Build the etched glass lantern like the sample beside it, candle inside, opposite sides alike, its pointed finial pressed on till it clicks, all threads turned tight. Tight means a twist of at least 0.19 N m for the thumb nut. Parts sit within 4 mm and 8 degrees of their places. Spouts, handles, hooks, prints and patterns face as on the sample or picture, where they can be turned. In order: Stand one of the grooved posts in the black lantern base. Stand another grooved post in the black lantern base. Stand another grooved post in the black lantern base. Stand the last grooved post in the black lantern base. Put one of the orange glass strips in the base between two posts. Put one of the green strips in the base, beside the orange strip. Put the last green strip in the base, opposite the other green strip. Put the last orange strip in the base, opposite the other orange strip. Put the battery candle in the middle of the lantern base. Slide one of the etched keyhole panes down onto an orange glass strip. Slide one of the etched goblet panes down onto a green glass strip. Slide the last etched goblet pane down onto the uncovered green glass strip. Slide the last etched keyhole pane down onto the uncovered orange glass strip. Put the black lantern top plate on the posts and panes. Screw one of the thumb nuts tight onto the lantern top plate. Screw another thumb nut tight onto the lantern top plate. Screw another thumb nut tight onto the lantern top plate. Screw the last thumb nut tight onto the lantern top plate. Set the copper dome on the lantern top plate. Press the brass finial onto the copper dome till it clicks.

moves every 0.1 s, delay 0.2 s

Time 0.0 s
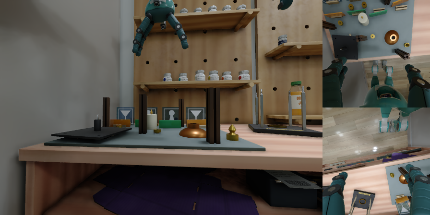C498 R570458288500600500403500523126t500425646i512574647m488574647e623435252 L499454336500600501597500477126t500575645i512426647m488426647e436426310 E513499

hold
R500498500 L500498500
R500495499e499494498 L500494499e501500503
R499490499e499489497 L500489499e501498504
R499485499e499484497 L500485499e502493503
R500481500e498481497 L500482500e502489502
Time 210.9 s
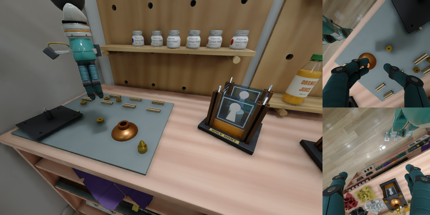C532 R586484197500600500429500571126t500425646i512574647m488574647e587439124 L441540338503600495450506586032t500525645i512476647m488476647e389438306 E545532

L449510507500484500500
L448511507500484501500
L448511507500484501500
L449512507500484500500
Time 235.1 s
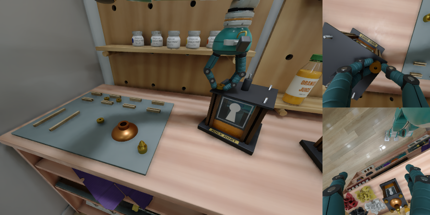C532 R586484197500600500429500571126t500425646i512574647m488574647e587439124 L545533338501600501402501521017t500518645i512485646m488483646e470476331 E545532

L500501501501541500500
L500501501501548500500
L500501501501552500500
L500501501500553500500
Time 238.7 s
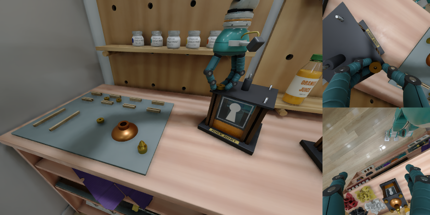C532 R586484197500600500429500571126t500425646i512574647m488574647e587439124 L545534338501600500402501482026t500523645i512481647m488479647e470472331 E545532

L501500500500497500500
L501500500500489500500i500501500
L502500499500478500500
L501500499500463500500
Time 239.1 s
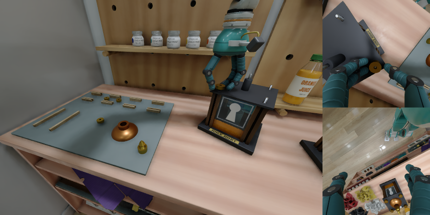C532 R586484197500600500429500571126t500425646i512574647m488574647e587439124 L545534338501600501402501481034t500526645i512474647m488475647e470472331 E545532

L501500500500453500500
L500500500500450500500
L500500500500449500500
L500500500499449500500
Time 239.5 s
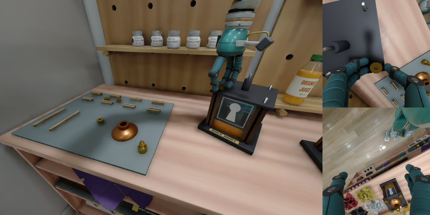C532 R586484197500600500429500571126t500425646i512574647m488574647e587439124 L545534338501600501429502430034t500526645i512475647m488475647e470472331 E545532

L500501500499449500500
L500501500500449500500
L500500500500449500500
L500499499500449500500
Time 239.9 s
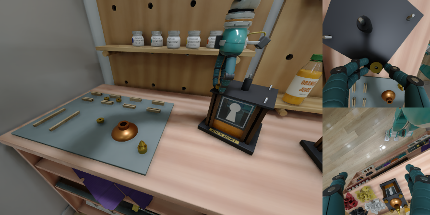C532 R586484197500600500429500571126t500425646i512574647m488574647e587439124 L545534338501600501496501400034t500526645i512475647m488475647e470473331 E545532

L500500499499449500500
L501500500499450500500
L500500500500449500500
L500500500500449500500
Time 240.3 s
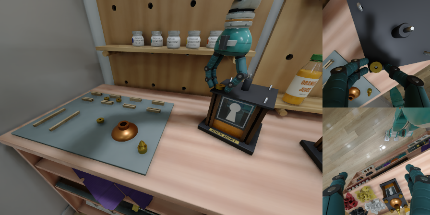C532 R586484197500600500429500571126t500425646i512574647m488574647e587439124 L545534338501600501565500424034t500526645i512475647m488475647e471473330 E545532

L500501500500449500500e500498501
L500501500500449500500
L500500500500449500500
L500499500500449500500
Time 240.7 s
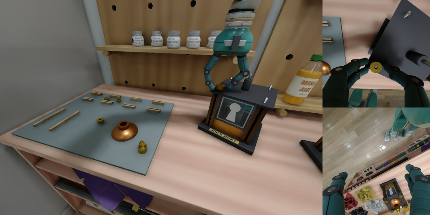C532 R586484197500600499429500571126t500425646i512574647m488574647e588439124 L545534338501600501599499489034t500526645i512475647m488475647e471473331 E545532

L500500500499449500500
L500500500499449500500
L500500500500449500500
L500500500500449500500
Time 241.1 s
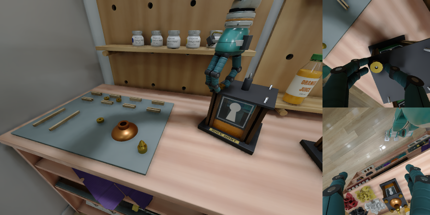C532 R586484197500600500429500571126t500425646i512574647m488574647e588439124 L545534338501600501580499560034t500526645i512475647m488475647e471473331 E545532

L500500500500449500500
L500500500500449500500
L500500500499449500500
L500501500499449500500
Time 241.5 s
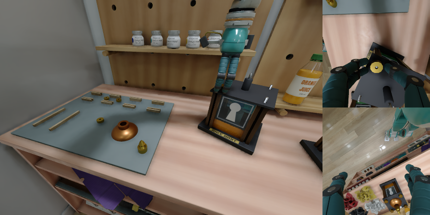C532 R586484197500600500429500571126t500425646i512574647m488574647e587439124 L545533338501600501517499598034t500526645i512475647m488475647e470474331 E545532

L500501500500449500500
L500500500500449500500
L500500500500449500500t500495500i500505500m500505500
L500500500499449500500
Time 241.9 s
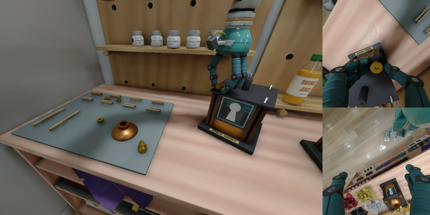C532 R586484197500600500429500571126t500425646i512574647m488574647e588439124 L545534338501600501445499584034t500526645i512475647m488475647e470475331 E545532

L500499500500455500500i500506500m500505500
L500497500500467500500t500495500i500506500m500505500
L500497500500482500500i500506500m500505500
L500498500500495500500t500501500i500506500m500505500
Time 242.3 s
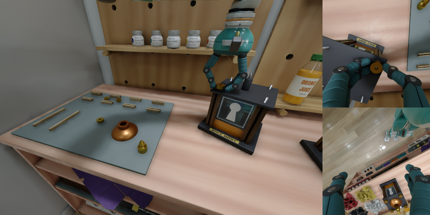C532 R586484197500600500429500571126t500425646i512574647m488574647e588439124 L545533338501600501405500530024t500522645i512480647m488480647e471475330 E545532

L501499500500508500500t500501500i500501500m500505500
L500500500500522500500t500496499i500503499m500502500
L499500500500536500500t500488496i500507497m500504498
L499500500500547501500t500483494i500511495m500508496
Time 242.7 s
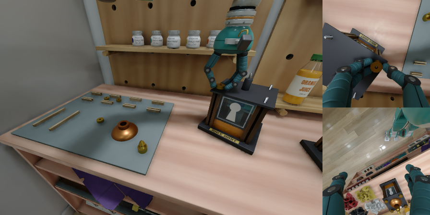C532 R586484197500600500429500571126t500425646i512574647m488574647e588439124 L546533338501600501404500529021t500522646i512483647m488485647e471475330 E545532

L500500499500553501500t500487496i500509497m500507497
L501499499500556500500t500489496i500509497m500508497
L500499499500556500500t500488496i500510497m500508497
L500499499500556500500t500486494i500511496m500509496
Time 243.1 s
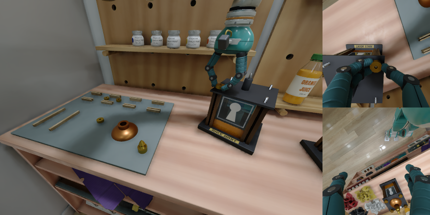C532 R586484197500600499429500571126t500425646i512574647m488574647e588439124 L545533338500600501446499584017t500519645i512485647m488485646e471474330 E545532

L500499499500556500500t500485494m500510496
L500499499500556500500t500484493i500512495m500511496
L500499499500556500500
L500499499500556500500m500510496
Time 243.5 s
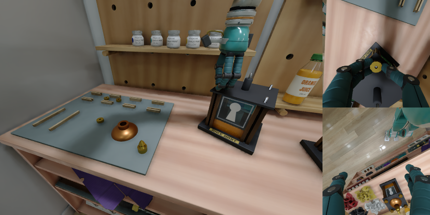C532 R586484197500600500429500571126t500425646i512574647m488574647e587439124 L545533338500600501525499597017t500519645i512485647m488485646e471473330 E545532

L500499499500556500500
L500499499500556500500
L500499499500556500500
L500499500500556500500
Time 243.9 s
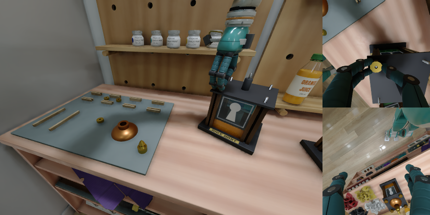C532 R586484197500600500429500571126t500425646i512574647m488574647e587439124 L545533338500600501583499556016t500519645i512485646m488486646e471473330 E545532

L500499500500556500500
L500499500500556500500
L500499500500556500500
L500499500500556500500
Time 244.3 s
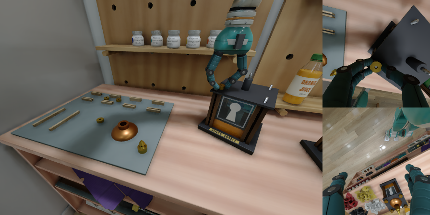C532 R586484197500600500429500571126t500425646i512574647m488574647e587439124 L545533338500600501595500468016t500518645i512485646m488485646e471473331 E545532

L500499500500556500500
L500499500500556500500
L500499500500556500500
L500499500500556500500
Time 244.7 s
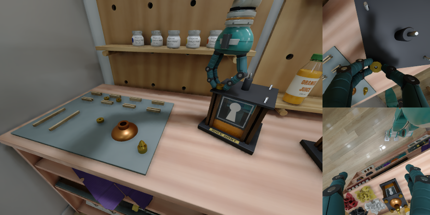C532 R586484197500600500429500571126t500425646i512574647m488574647e587439124 L545533338500600501550501413016t500518645i512485646m488485646e471472331 E545532

L500499500500556500500
L500499500500556500500
L500499500500556500500
L500499500500556500500
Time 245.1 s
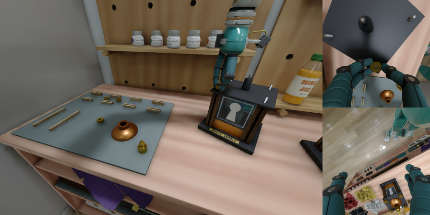C532 R586484197500600500429500571126t500425646i512574647m488574647e588439124 L545533338500600501461501408016t500518645i512485646m488485646e471472331 E545532

L500499500500552500500t500491497i500507498m500506498
L500498500500545500500t500499500i500501500m500501500
L500499500500532500500t500501500i500499500m500499500
L500499500500516500500t500502500i500498500m500497500
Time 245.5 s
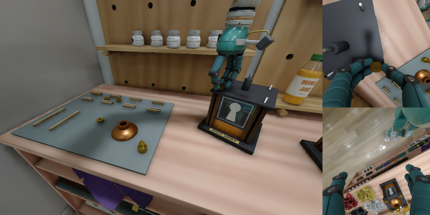C532 R586484197500600500429500571126t500425646i512574647m488574647e588439124 L545533338500600501411501455017t500519645i512485647m488485646e471472331 E545532

Lt500503499i500497499m500496499
Lt500506500i500492500m500492500
Lt500506500m500493500
Lt500503500
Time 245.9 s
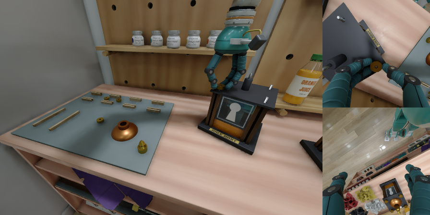C532 R586484197500600500429500571126t500425646i512574647m488574647e587439124 L545533338501600501401501483024t500522645i512482647m488481646e471471331 E545532

hold
L500500499500489500500
L500500499500474500500
L500500500500461500500
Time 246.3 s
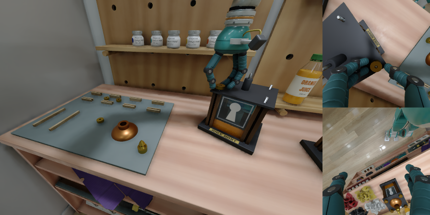C532 R586484197500600499429500571126t500425646i512574647m488574647e588439124 L545533338501600501402501481034t500526645i512475647m488475646e471471331 E545532

L500500501500452500500
L500500500500448500500
L500500500500447500500
L500500500500447500500
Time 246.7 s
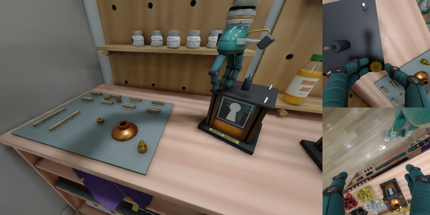C532 R586484197500600499429500571126t500425646i512574647m488574647e588439124 L545533338500600501430501429034t500526645i512475647m488475646e471472331 E545532

L500500500500447500500
L500500500500447500500
L500500500500446500500
L500500500500446500500
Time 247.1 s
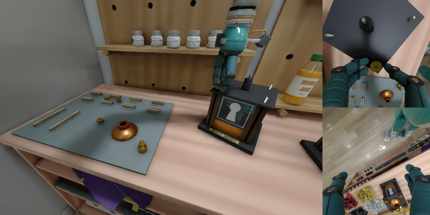C532 R586484197500600500429500571126t500425646i512574647m488574647e588439124 L545533338500600501501501400034t500526645i512475647m488475646e471472331 E545532

L500500500500447500500
L500500500500447500500
L500500499500447500500
L500500499501447500500
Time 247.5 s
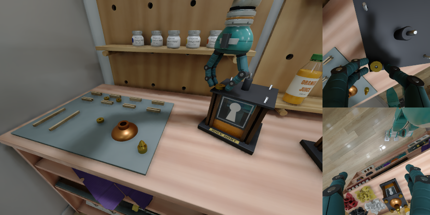C532 R586484197500600500429500571126t500425646i512574647m488574647e588439124 L545533338500600501571501430034t500526645i512475647m488475646e471473331 E545532

L500500500501447500500
L500500500500446499500
L500500500500446499500
L500500500500447500500e501497500
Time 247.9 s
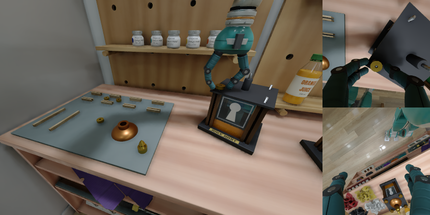C532 R586484197500600500429500571126t500425646i512574647m488574647e588439124 L545533338500600501600500501034t500526645i512475647m488475646e471473331 E545532

L501499500500447500500
L501499501500447500500
L500500500500447500500
L499501500500446500500
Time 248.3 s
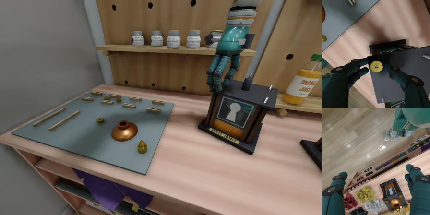C532 R586484197500600500429500571126t500425646i512574647m488574647e588439124 L545533338500600502577499564034t500526645i512475647m488475646e471472331 E545532

L500500500500446499500
L500500500500447499500
L500500500500447500500
L500500500500447500500
